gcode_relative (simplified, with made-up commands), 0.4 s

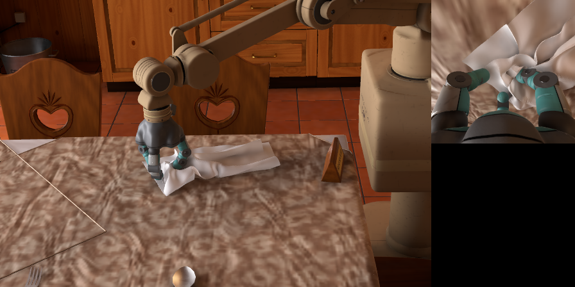R 681 437 793, 0 0 -100, -78 63 0, 49, tips 0 -35 120, 30 17 119, -30 18 120. Camera 424 1849 1603, 8 -88 -47, -100 -7 -5

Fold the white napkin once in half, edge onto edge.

G91 G1 X-0.5 Y0.5 Z18.4 A0.3 B-0.6 C0.0 S53.1
M100 (thumb) 0.0 -1.5 0.0
M100 (index) 1.6 0.8 0.0
